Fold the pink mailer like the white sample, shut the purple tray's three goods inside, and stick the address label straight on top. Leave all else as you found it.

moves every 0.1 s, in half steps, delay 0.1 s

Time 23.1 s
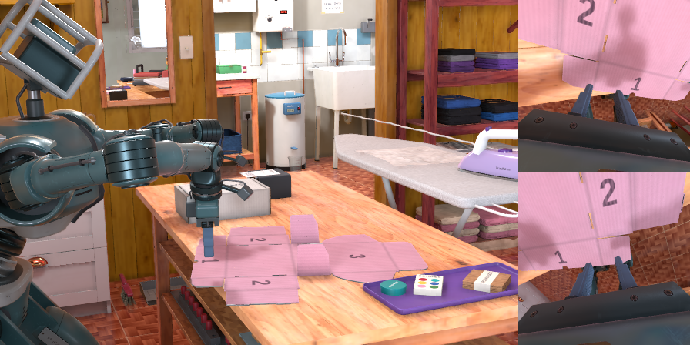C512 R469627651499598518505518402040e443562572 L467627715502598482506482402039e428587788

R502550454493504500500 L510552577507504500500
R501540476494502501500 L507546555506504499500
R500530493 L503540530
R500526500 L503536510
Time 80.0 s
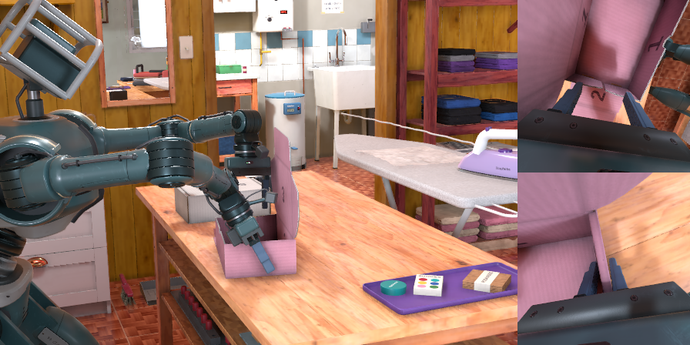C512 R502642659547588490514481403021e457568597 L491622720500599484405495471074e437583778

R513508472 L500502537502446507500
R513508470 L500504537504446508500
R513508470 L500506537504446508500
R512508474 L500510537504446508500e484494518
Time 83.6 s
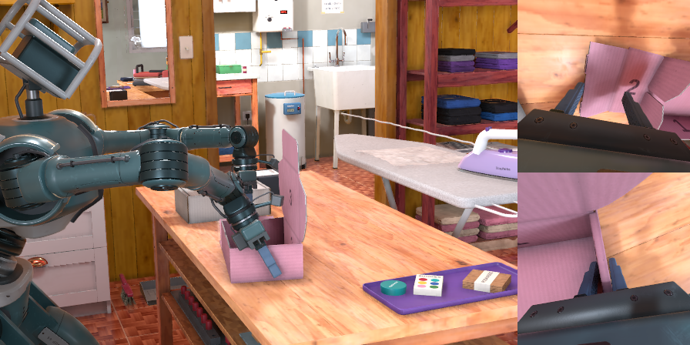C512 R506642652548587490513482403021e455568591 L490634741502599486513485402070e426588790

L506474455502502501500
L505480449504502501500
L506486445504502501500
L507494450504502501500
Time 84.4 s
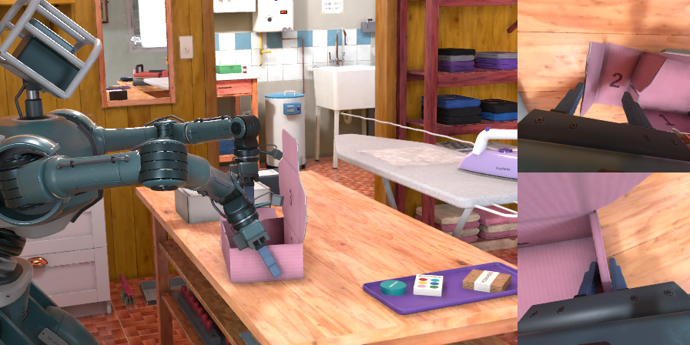C512 R506642652548587490513482403021e455568591 L491628734502600493513493401069e433584783

L498526523e481506519
hold
hold
L502504497
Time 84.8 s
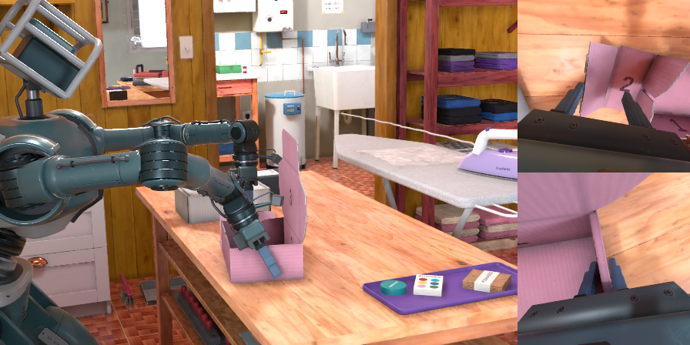C512 R506642652548587490513482403021e455568591 L490631738502600492513492401069e429585787

hold
hold
L506502542502502501500
L512498588504502501500
L516496616504500501500
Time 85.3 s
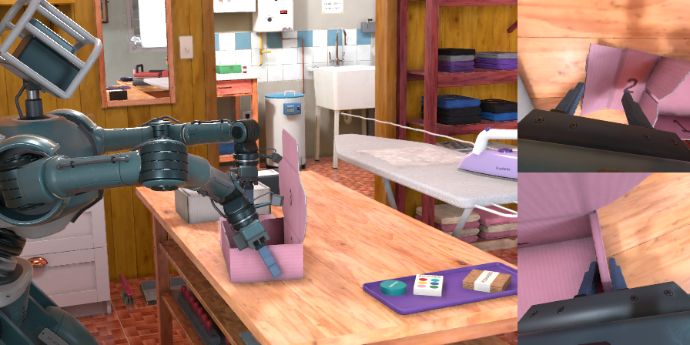C512 R506642652548587490513482403021e455568591 L490631744501600493512493401069e429585788

L515498611504500501500
L513514584504500501500
L509536552
L506558522
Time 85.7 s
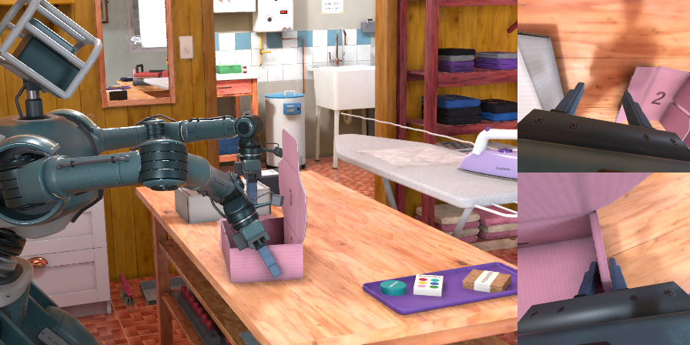C512 R506642652548587490513482403021e455568591 L492631763501600496512496401069e423585793

L504566501e497514500
L505540479494500498500e501508498
L506502465486498495500
L507476460482498491500
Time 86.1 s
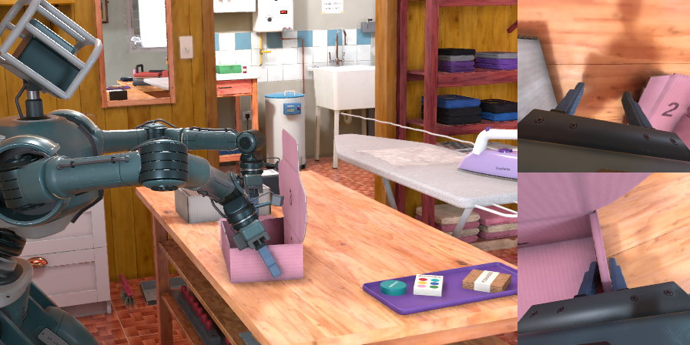C512 R506642652548587490513482403021e455568591 L493641763502600493512493401069e422587793

L509468462478498486500
L509466462477498483500
L509466462480496480500
L509464454484496478500
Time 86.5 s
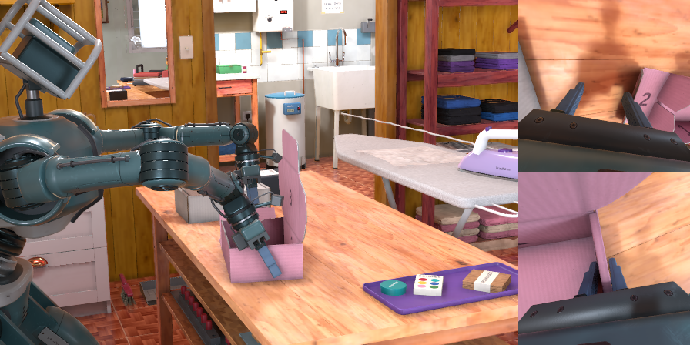C512 R506642652548587490513482403021e455568591 L494635756512597481513479403069e419587795

L511462448488494476500
L513462442492492474500
L515464436495492474500
L513466432501492476500
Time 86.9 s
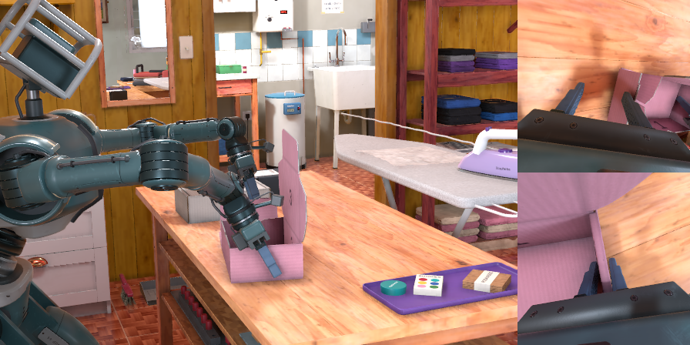C512 R506642652548587490513482403021e455568591 L496626744532591473512468406069e416587797

L511472431505494479500
L509484430512494484500e535492476
L511494428514496488500e549486464
L511500428518498493500e554492458
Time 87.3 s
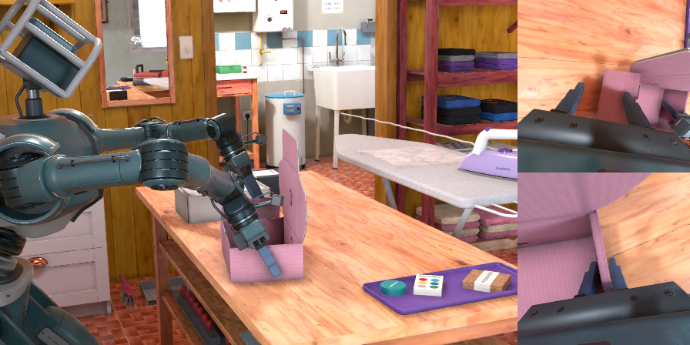C512 R506642652548587490513482403021e455568591 L499620730546586480512472405069e420586794

L510506433520500497500e559494447
L509518434521500498500
L508530442523500502500
L506540458525500503500
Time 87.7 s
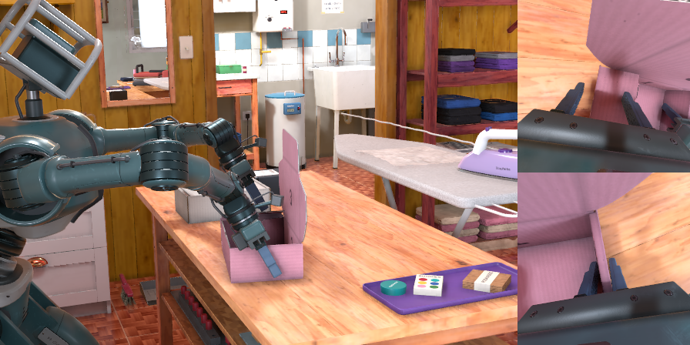C512 R506642652548587490513482403021e455568591 L500622716549587493513485402069e432585784

L504544478522500504500
L501548498515500503500
L501546508508502503500
L503530510
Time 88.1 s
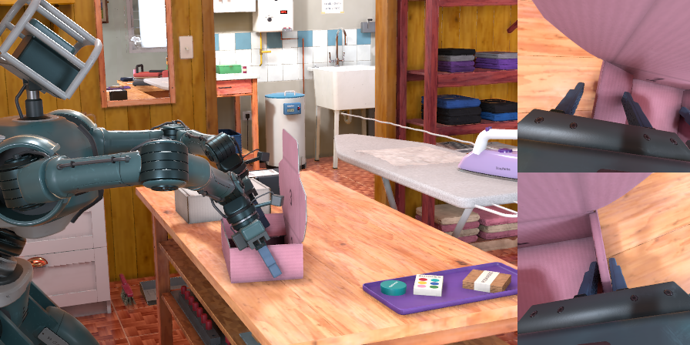C512 R506642652548587490513482403021e455568591 L501630712547588505513499401069e439586775

L502514507502500501500
hold
hold
hold
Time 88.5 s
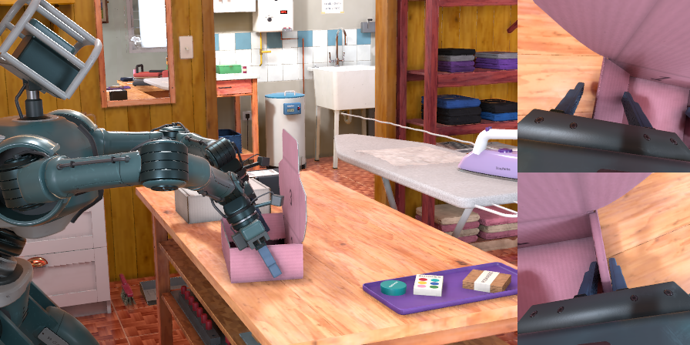C512 R506642652548587490513482403021e455568591 L501632712547588505512499401069e439587775

L498532506509500502460
L494554505513500502460
L495546506513500502460
L499520504513500502460
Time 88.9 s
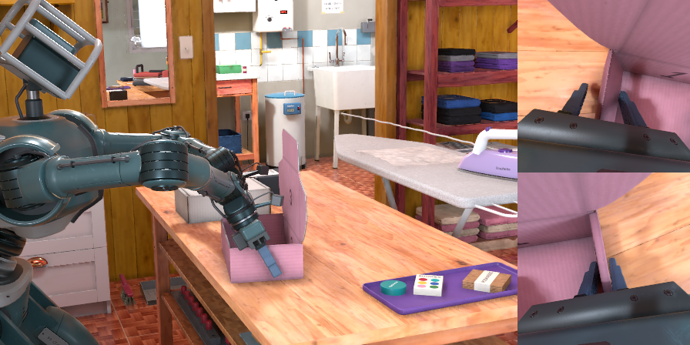C512 R506642652548587490513482403021e455568591 L500639712547588510512504401052e439590774

L501510506515498503467e512488484
L502508507518498503500
L503508510518500503500
L504510505516502502500
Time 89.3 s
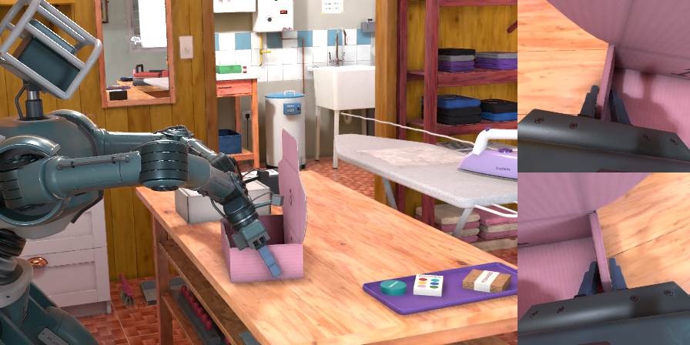C512 R506642652548587490513482403021e455568591 L499640714545587519513515402018e442589771

hold
hold
L501526498506498502500
L501538498506498502509
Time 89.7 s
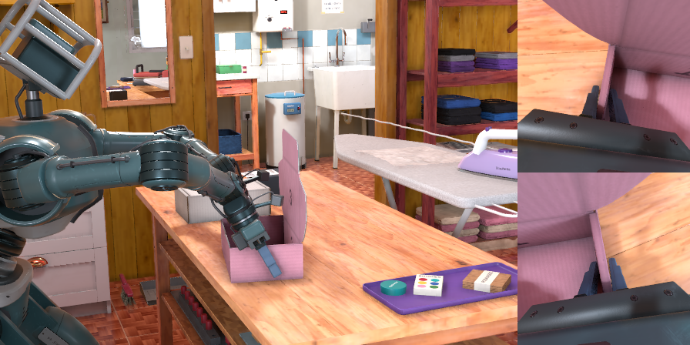C512 R506642652548587490513482403021e455568591 L499640714546586521512518402019e442588770

L501540498
L501538498508500503509
L501534498
L501532498506500502509
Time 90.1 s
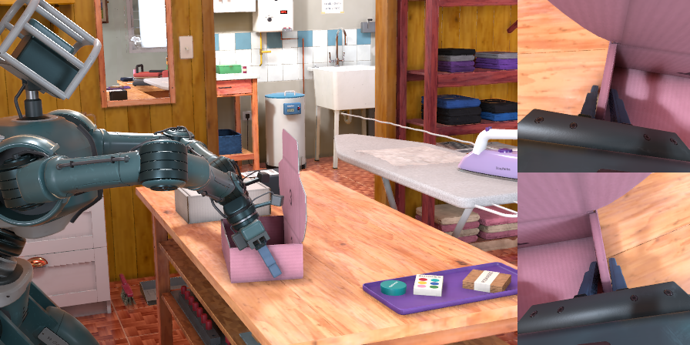C512 R506642652548587490513482403021e455568591 L499642714545586523513519403021e442589769

hold
L502528497504500501509
hold
hold
